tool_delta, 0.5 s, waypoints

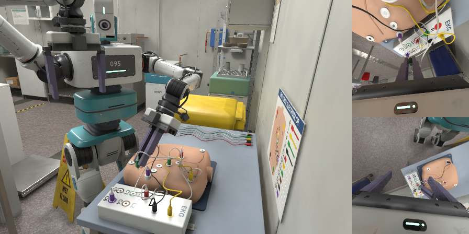R -282 165 663, 0 100 0, 74 0 68, 128. L -99 374 621, -42 82 -39, 69 0 -73, 13. Base. Camera 538, 1 34 94, 100 -3 0

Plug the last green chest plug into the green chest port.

R500500500 L469495466500500500494 B500500500
